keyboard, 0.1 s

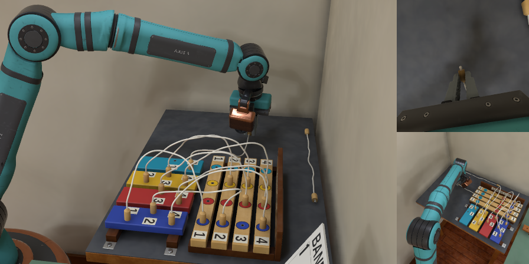R 151 601 1262, 5 99 16, 95 0 -30, 13. Base. Camera 642, 0 43 90, 100 0 0

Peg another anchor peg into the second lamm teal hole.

> r1 x13
